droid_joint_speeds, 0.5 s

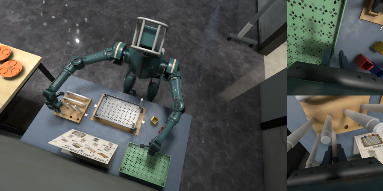R joints 82 57 -83 50 89 -72 -8, 581 -539 780, 26 0 -96, 0 100 1, 17. L joints 95 22 -120 45 -65 74 -72, 624 256 753, 0 -1 -100, -100 1 0, 26. Torso joints 245. Base. Camera 763 111 1949, -42 -3 -91, -30 95 10

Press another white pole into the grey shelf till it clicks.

[0.08, 0.01, 0.02, 0.02, -0.03, -0.10, 0.01, 1.00, 0.00, 0.00, 0.00, 0.00, 0.00, 0.00, 0.00, 0.77, 0.000, 0.000, 0.000, 0.000]
